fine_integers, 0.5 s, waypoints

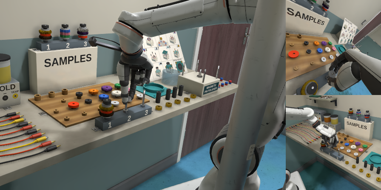R 477 113 86, -1 0 -100, 78 -62 0, 24, tips 20 44 177, 34 88 178, 8 89 178, -14 61 79, -31 59 72. Base. Camera -360 558 463, 80 -49 -36, -49 -87 10
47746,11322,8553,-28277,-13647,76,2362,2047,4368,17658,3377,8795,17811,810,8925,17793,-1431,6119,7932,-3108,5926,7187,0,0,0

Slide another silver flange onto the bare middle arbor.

47686,11406,7491,-28278,-13653,86,902,2208,6535,17044,3167,7758,17424,794,7845,17390,-1452,6159,7888,-3021,5895,7270,-1,0,0
